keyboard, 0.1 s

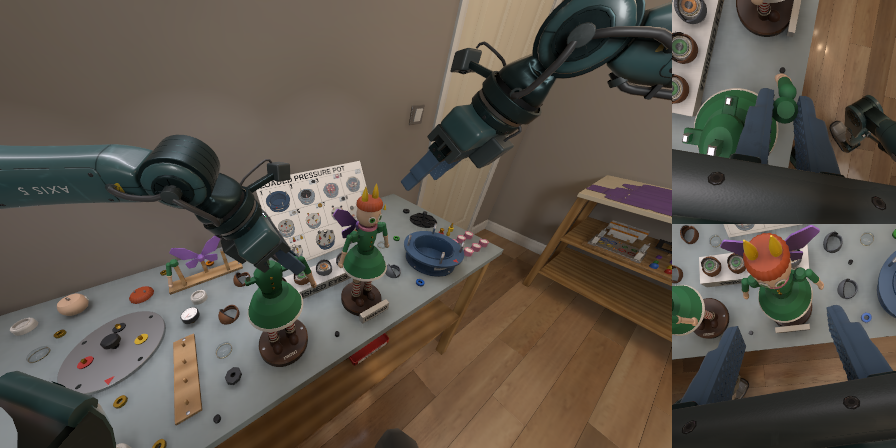R 146 134 355, -35 81 47, 80 0 60, 65. L -73 262 287, 43 86 27, 52 1 -85, 17. Base. Camera 1287, 0 54 84, 100 0 0

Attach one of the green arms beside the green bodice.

L> a6 f3 w10 l1 x17
